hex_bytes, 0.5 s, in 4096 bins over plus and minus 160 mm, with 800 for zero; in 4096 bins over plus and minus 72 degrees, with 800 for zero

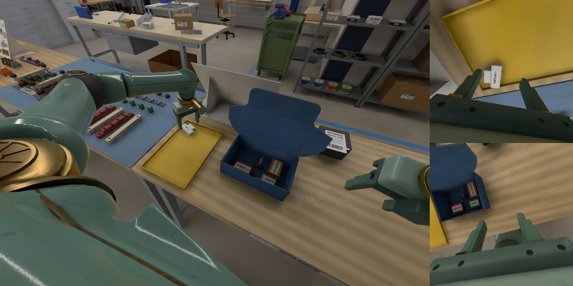R 306 305 140, 9 93 36, 83 13 -55, 60. L -116 476 555, -8 99 10, -83 -1 -56, 74. Base. Head 36 48. Camera 1425, 0 74 67, 100 0 0

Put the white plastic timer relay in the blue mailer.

80080080080080080074A60374C8D67EC7FF73553E800800800800800
